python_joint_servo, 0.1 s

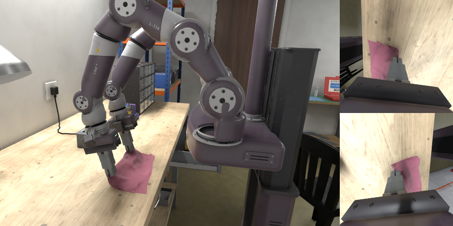R joints -28 36 25 89 10 46 -71, 366 6 195, -28 -1 -96, -96 -2 28, 2. L joints 0 34 17 109 0 36 -88, 365 187 197, -27 0 -96, 96 2 -27, 2. Torso joints 774. Base. Camera 105 785 562, 14 -95 -27, -99 -16 4
right.servo_j([-0.489, 0.627, 0.435, 1.549, 0.180, 0.796, -1.247])
right.gripper.move(0.002)
left.servo_j([-0.009, 0.599, 0.289, 1.894, -0.005, 0.630, -1.537])
left.gripper.move(0.002)
torso.move(0.774)
base.move(0.000, 0.000, 0.000)

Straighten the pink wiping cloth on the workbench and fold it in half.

right.servo_j([-0.453, 0.739, 0.393, 1.422, 0.159, 0.849, -1.253])
right.gripper.move(0.005)
left.servo_j([-0.006, 0.703, 0.258, 1.760, -0.003, 0.685, -1.542])
left.gripper.move(0.000)
